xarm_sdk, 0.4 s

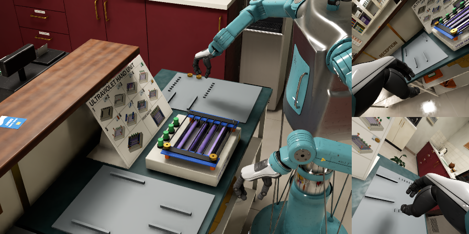R 434 -378 153, 0 0 -100, 67 -75 0, 32, tips 15 24 124, 23 71 125, 7 71 125. L 351 443 203, 1 0 -100, -99 17 -1, 29, tips 15 -25 124, 23 -69 125, 7 -69 125. Base. Camera 568 1322 1070, 0 -83 -56, -100 2 -2
right.set_servo_cartesian([434.0, -378.0, 153.4, 180.0, 0.1, 41.7])
right.set_gripper_position(286)
right.move_thumb(15.4, 23.5, 124.0)
right.move_index(23.3, 70.7, 124.9)
right.move_middle(6.5, 71.0, 125.3)
left.set_servo_cartesian([351.3, 443.2, 202.9, -179.7, 0.0, -99.7])
left.set_gripper_position(260)
left.move_thumb(15.4, -24.8, 124.3)
left.move_index(23.5, -69.2, 125.0)
left.move_middle(6.6, -69.2, 125.4)
base.move(0.0, 0.0, 0.0)

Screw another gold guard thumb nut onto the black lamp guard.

right.set_servo_cartesian([433.5, -502.8, 153.4, 179.7, 0.2, 27.0])
right.set_gripper_position(287)
right.move_thumb(15.5, 23.3, 124.0)
right.move_index(23.0, 71.0, 124.9)
right.move_middle(6.5, 71.0, 125.2)
left.set_servo_cartesian([351.3, 443.2, 202.8, -179.7, 0.0, -99.7])
left.set_gripper_position(262)
left.move_thumb(15.5, -24.5, 124.4)
left.move_index(23.5, -68.5, 124.9)
left.move_middle(6.6, -69.2, 125.5)
base.move(0.1, 0.2, 0.0)
